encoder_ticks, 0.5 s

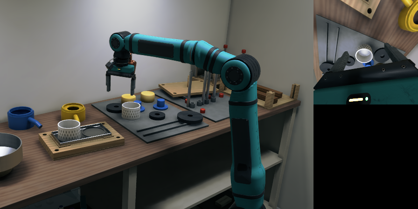R joints -33 6 87 0 88 75, 609 362 163, -1 0 -100, 66 75 0, 105. Base. Camera -971 903 749, 85 -39 -36, -40 -92 6
1669,2114,3032,2052,3046,2898,105,0,0,2048

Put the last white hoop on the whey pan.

1747,2114,3100,2047,2979,2820,105,0,0,2048
